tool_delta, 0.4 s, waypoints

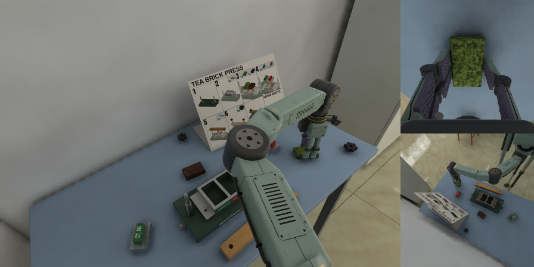R 332 630 582, 0 100 0, 0 0 100, 47. Base. Camera 665, -8 65 75, 99 12 0

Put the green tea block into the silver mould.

R532470458500500473496 B500500500
